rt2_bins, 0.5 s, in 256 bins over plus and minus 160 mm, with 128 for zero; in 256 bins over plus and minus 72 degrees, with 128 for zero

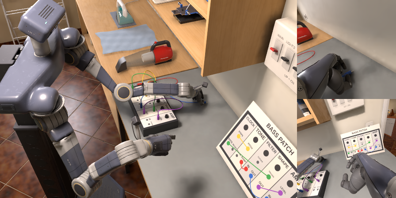R 491 -206 1122, -1 79 -62, 100 1 -1, 9, tips 17 30 107, 18 64 108, 6 43 74, -10 40 66, -21 39 59. L 730 271 869, 50 -4 -87, -8 -100 0, 9, tips 18 -30 106, 18 -64 107, 6 -43 74, -10 -40 66, -21 -39 59. Base. Camera 490 -1014 2053, -4 74 -67, 100 2 -3

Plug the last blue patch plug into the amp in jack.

0 128 128 128 128 128 128 230 128 128 128 128 128 128 128 128 128 128 128 128 128 128 128 128 131 112 128 128 128 231 128 128 128 128 128 128 128 128 128 128 128 128 128 128 128 128 128 128
